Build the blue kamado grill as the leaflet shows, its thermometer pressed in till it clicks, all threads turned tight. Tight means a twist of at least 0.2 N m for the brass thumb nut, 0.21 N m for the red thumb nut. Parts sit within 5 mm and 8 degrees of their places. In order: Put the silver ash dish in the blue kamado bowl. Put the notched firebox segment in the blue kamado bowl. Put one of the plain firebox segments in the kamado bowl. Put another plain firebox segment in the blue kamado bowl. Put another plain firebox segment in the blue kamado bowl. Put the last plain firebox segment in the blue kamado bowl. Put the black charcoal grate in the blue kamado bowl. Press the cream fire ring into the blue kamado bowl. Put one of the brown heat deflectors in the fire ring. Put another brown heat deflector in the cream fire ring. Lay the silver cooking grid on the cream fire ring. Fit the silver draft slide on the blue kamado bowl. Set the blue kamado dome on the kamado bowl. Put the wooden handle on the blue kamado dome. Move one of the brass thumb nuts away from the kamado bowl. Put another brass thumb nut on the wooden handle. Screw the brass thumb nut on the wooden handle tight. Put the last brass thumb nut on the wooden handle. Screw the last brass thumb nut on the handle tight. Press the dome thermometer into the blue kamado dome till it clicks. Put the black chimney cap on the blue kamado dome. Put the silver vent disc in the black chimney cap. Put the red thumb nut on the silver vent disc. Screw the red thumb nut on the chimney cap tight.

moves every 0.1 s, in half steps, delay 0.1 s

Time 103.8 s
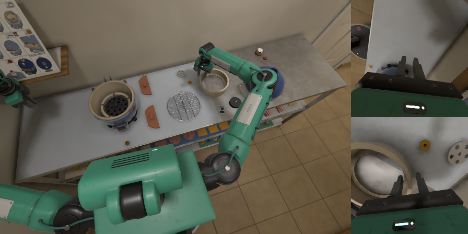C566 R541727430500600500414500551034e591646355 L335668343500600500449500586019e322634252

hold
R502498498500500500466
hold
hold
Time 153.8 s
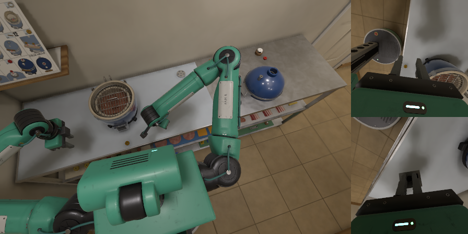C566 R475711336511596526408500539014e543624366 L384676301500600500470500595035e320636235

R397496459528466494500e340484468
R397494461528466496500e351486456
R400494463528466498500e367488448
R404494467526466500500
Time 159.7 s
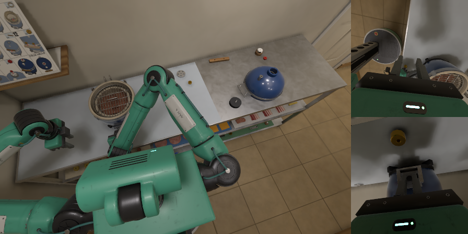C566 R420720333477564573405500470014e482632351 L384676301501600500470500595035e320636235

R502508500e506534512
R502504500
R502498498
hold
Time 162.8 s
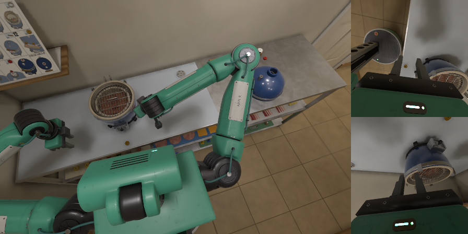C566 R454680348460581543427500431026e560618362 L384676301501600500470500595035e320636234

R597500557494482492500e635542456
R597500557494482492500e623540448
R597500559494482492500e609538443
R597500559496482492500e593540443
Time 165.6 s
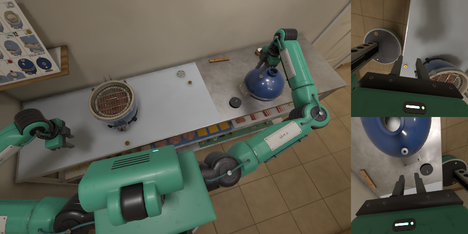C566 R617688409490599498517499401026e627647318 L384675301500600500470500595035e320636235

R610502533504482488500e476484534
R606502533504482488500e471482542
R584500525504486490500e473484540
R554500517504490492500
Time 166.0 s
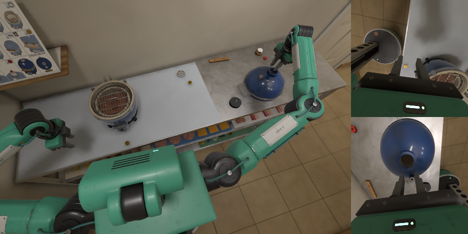C566 R640689415497600499530499405026e622645325 L384676301500600500470500595035e320636234

R526496510
R508496502
hold
hold
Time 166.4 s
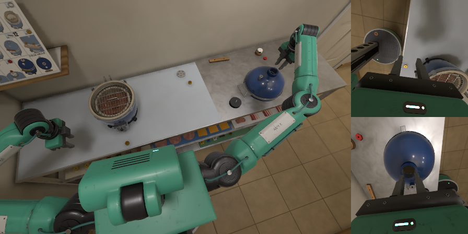C566 R646689417500600500533500406026e620644328 L384675301500600500470500595035e320636234

hold
hold
R496496498
R494496498
hold
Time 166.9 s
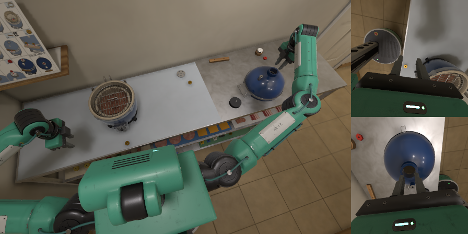C566 R646689417500600500533500406026e620644328 L384675301500600500470500595035e320636235

R498496498
hold
hold
R498496498500500500540
R498496496500500500540
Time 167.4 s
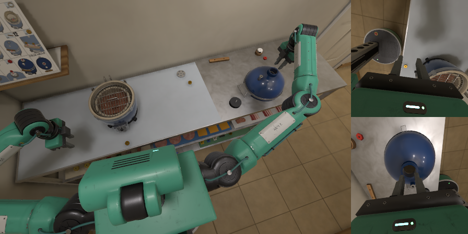C566 R645689417500600500533500406026e620644328 L384675301500600500470500595035e320636235

R498496496500500500540
R498498496500500500536
R498498498
hold
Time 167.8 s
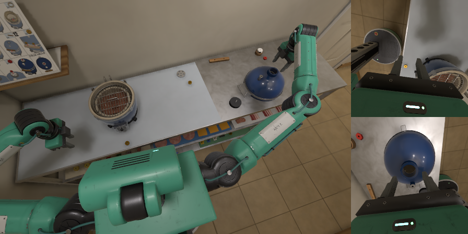C566 R645689417500600500533500406066e620644328 L384675301500600500470500595035e320636235

hold
hold
R500504496
R498518498
R498534498
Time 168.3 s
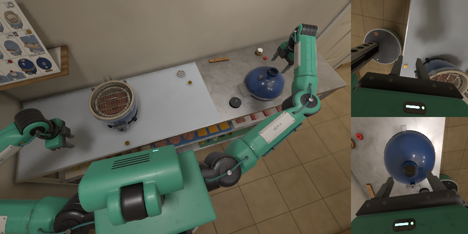C566 R645689417500600500533500406087e620644328 L384675301500600500470500595035e320636235

R498544498
R500548496
R498542496
R498530498
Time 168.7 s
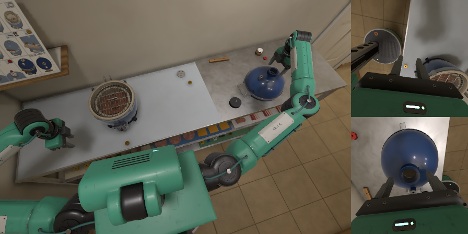C566 R645697418500600500533500406087e620647328 L384675302500600500470500595035e320636235

R498518498
R500508498
hold
hold
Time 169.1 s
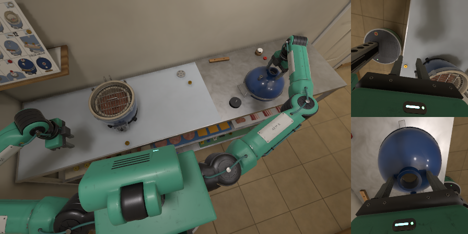C566 R645704417500600500533500406087e621648327 L384675302500600500470500595035e320636234

hold
hold
hold
R498496496
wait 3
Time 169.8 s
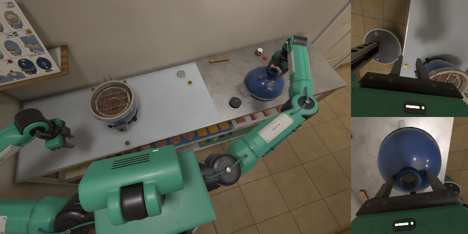C566 R645704417500600500533500406087e621648327 L384675301500600500470500595035e320636235

R500496498500498500460
R500496498500498500460
R498496498500500500460
R498498496500500500460
R498496496500500500490
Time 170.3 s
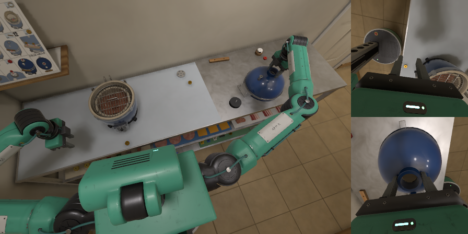C566 R645704417500600500534500406060e621648327 L384675302500600500470500595035e320636234

R498496496500500500490
R498490496500502500490
R498476494
R482456492500498500500
R454430487502492500500
R424408481502486502500
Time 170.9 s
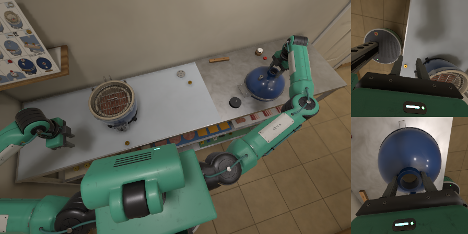C566 R645703417500600499534499406060e622648326 L385675302500600499470501595035e320636234

R408386477502482502500
R402392477502480502500
R402404479504480502500
R408416479504480502500
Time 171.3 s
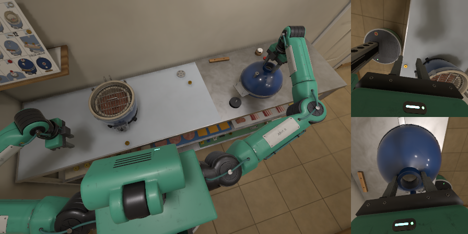C566 R628686413501600499545498411060e624646321 L384675301500600500470500595035e320636234

R408414479502480500500e492476508
R404412477502480500500e488470514
R402408477502480500500
R404408477502480500500
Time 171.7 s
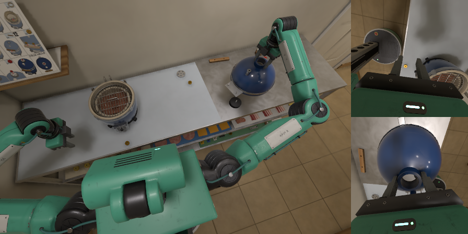C566 R609673409500600499557499418060e624643321 L385675302500600500470500595035e320636234

R404412477502480502500
R402418477504478502500
R402422475504478500500
R398430475502480500500
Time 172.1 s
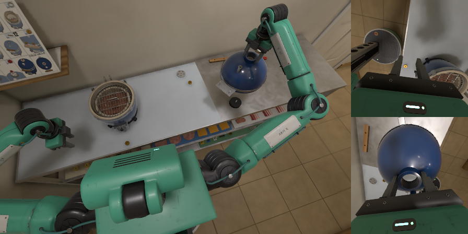C566 R589659405500600499569499427060e621638324 L384675302500600500470500595035e320636234

R396436473502480500500e472468528
R392446475502480500500e470468528
R392454473502480500500e466470532
R388464473500478500500e462470535
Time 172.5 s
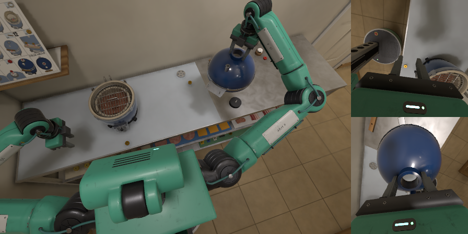C566 R568650400500600500578500438060e616633330 L384675302500600500470500595035e320636234

R388470473502478500500e460470535
R386474472502480500500e456470537
R386476472502480500500e449470541
R384478472500480500500e445468541
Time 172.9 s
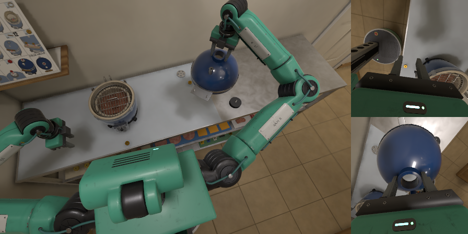C566 R548648396500600500586500449060e609628337 L384676302500600500470500595035e320636234

R386478472500480498500e439470543
R386478472502480498500e435470543
R386480472502480500500e431470541
R386480472500480502500e425470539
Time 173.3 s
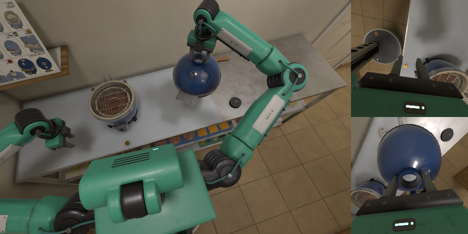C566 R521648390501600500593499463060e597622345 L384675302500600500470500595035e320636234

R386478472500480500500e419472539
R386478474502480500500e412472537
R386480472502480500500e410472533
R388482471500480500500e408476529
